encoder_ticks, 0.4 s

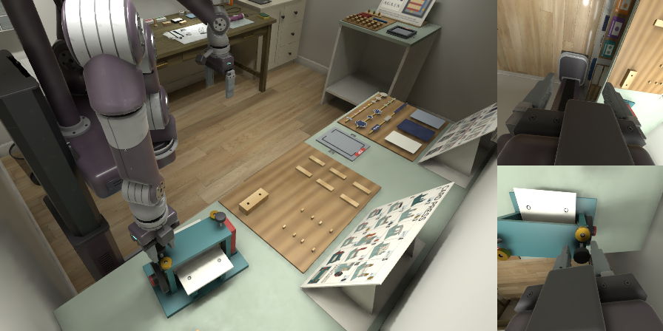R joints 123 14 36 131 24 0 -62, -55 -370 1026, 0 0 -100, -100 -9 0, 39. L joints -33 19 29 83 0 49 33, 412 -42 1148, 0 0 -100, 0 -100 0, 94. Torso joints 866. Base. Camera -198 -769 1679, 53 49 -69, 71 -70 5
3443,2204,2455,3537,2325,2045,1341,39,1671,2262,2377,2990,2048,2611,2425,94,866,0,0,2048

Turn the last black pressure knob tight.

3440,2248,2381,3586,2246,2026,883,39,1672,2274,2347,3011,2048,2609,2424,94,864,0,0,2048
